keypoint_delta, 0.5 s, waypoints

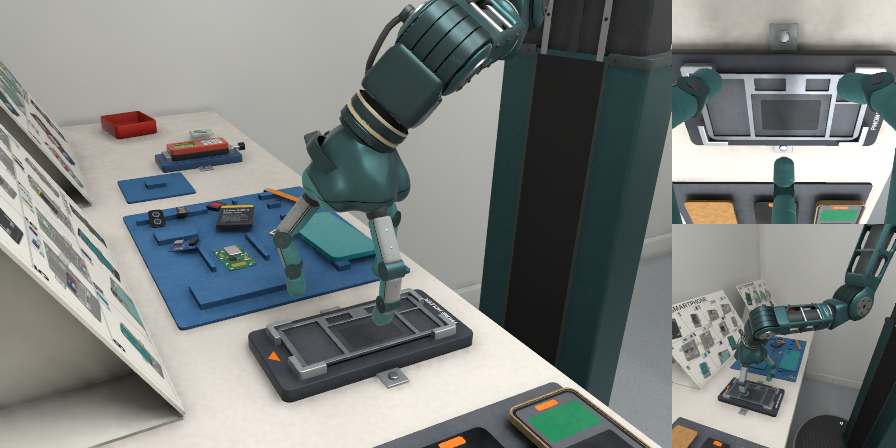R 19 307 553, 0 100 0, 100 0 -6, 90, tips 0 -57 153, 44 25 152, -45 26 153. Base. Camera 369, 0 40 92, 100 0 0

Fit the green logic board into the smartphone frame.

R471503535528501497472501501t500516495i487492488m514492489 B500500500
